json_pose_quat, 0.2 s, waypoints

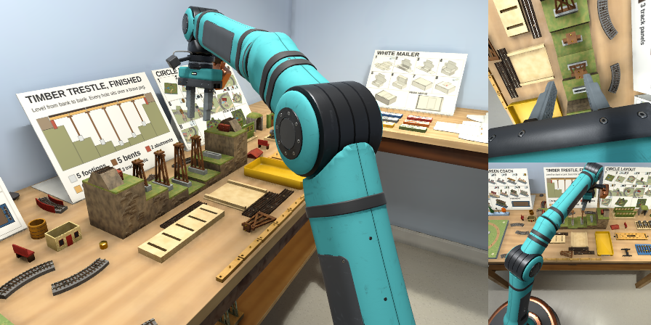R 814 296 196, -12 9 -99, 60 80 0, 43. Base. Camera -134 241 445, 92 -6 -38, -7 -100 -1
{"arm": {"position": [0.814, 0.296, 0.196], "rotation": [0.069, -0.316, -0.946, -0.022], "gripper": 0.043}, "base": [0.000, 0.000, 0.000]}

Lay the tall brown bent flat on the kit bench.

{"arm": {"position": [0.832, 0.304, 0.166], "rotation": [0.098, -0.313, -0.944, -0.033]}}
